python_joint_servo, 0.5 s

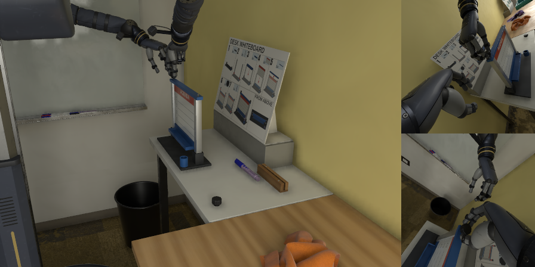R joints 83 2 -111 76 97 -30 -16, 489 165 269, 3 2 -100, 9 100 2, 20, tips 15 27 124, 24 63 125, 6 63 125, -10 43 56, -22 42 51. L joints 11 67 -30 96 115 -35 -65, 495 317 257, 21 -25 -94, -60 73 -33, 37, tips 15 -21 125, 24 -73 126, 6 -72 126, -10 -40 66, -22 -39 60. Torso joints 925. Camera 19 -1165 571, 37 85 -36, 92 -40 0
right.servo_j([1.451, 0.034, -1.935, 1.324, 1.696, -0.526, -0.274])
right.gripper.move(0.020)
right.move_thumb(0.015, 0.027, 0.124)
right.move_index(0.024, 0.063, 0.125)
right.move_middle(0.006, 0.063, 0.125)
right.move_ring(-0.010, 0.043, 0.056)
right.move_little(-0.022, 0.042, 0.051)
left.servo_j([0.184, 1.166, -0.519, 1.678, 2.013, -0.617, -1.132])
left.gripper.move(0.037)
left.move_thumb(0.015, -0.021, 0.125)
left.move_index(0.024, -0.073, 0.126)
left.move_middle(0.006, -0.072, 0.126)
left.move_ring(-0.010, -0.040, 0.066)
left.move_little(-0.022, -0.039, 0.060)
torso.move(0.925)

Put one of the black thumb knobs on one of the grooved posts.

right.servo_j([1.443, 0.031, -1.935, 1.318, 1.692, -0.524, -0.277])
right.gripper.move(0.005)
right.move_thumb(0.016, 0.041, 0.121)
right.move_index(0.023, 0.056, 0.123)
right.move_middle(0.006, 0.055, 0.122)
right.move_little(-0.021, 0.041, 0.052)
left.servo_j([0.185, 1.165, -0.520, 1.677, 2.013, -0.618, -1.132])
left.move_little(-0.021, -0.038, 0.059)
